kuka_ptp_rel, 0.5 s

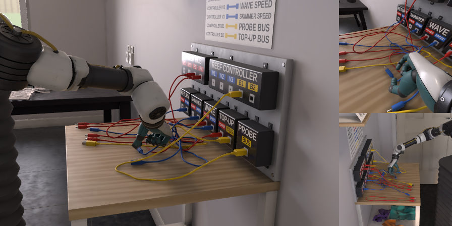R joints -12 62 92 101 -48 -18, 375 -419 27, -9 48 -87, 98 18 -1, 13, tips 17 28 107, 17 67 108, 6 44 74, -10 40 66, -21 39 59. Torso joints 406. Base. Camera -236 -1115 373, 69 67 -26, 70 -72 1

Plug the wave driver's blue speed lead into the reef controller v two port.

PTP_REL {A1 -1.14, A2 -5.67, A3 1.66, A4 -9.65, A5 4.21, A6 7.33}
